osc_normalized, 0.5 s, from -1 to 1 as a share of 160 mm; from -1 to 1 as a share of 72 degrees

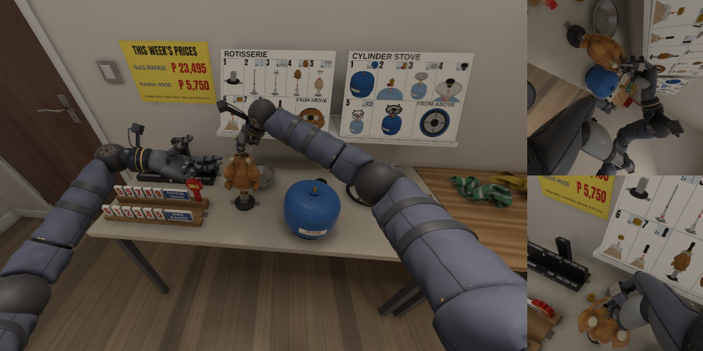R 725 -36 277, 6 35 -93, 98 -22 -2, 0, tips 16 42 121, 22 52 122, 5 59 123, -10 43 55, -22 42 51. L 586 61 379, -25 -86 44, -24 50 83, 96, tips 15 9 124, 24 -102 125, 6 -102 125, -10 -41 66, -21 -39 59. Base. Head -10 41. Camera 133 -14 670, 74 -13 -65, -17 -98 0

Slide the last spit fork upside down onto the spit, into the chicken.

[0.002, 0.001, -0.041, 0.000, 0.000, 0.000, 1.00, 0.000, 0.000, 0.000, 0.003, -0.016, 0.004, -0.004, -0.019, -0.004, 0.000, 0.000, 0.000, 0.000, 0.000, 0.000, 0.000, 0.000, 0.000, 0.000, 0.000, 0.000, -1.00, 0.000, 0.000, 0.000, 0.000, 0.000, 0.000, 0.000, 0.000, 0.000, 0.000, 0.000, 0.000, 0.000, 0.000, 0.000, 0.000, 0.000, 0.000, 0.000, 0.000]
